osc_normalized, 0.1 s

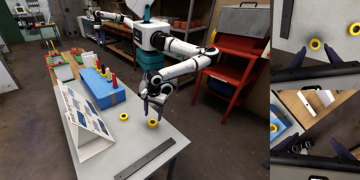R 400 -440 276, 0 0 -100, -50 -87 0, 128. L 241 539 68, -1 0 -100, 66 -75 -1, 71. Base. Camera 483 1038 643, -22 -79 -57, -95 30 -4

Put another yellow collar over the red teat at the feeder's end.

[0.000, 0.000, 0.000, 0.000, 0.000, 0.000, -1.00, 0.002, -0.003, -0.048, 0.000, 0.000, 0.000, -0.12, 0.000, 0.000, 0.000]
